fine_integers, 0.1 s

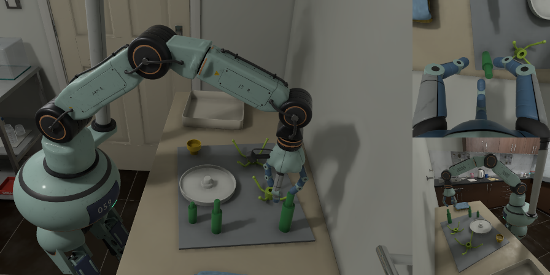R 596 123 185, -1 0 -100, 0 100 0, 52, tips 0 -34 147, 29 17 147, -29 17 147. Base. Camera 725 -581 818, -37 74 -56, 89 45 0
59557,12345,18514,23,-31273,23,5152,0,-3406,14666,2914,1674,14677,-2913,1678,14677,0,0,0

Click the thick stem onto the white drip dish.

61434,14236,18140,12,-31348,-97,5196,0,-3396,14634,2920,1743,14693,-2919,1743,14693,2,8,-1
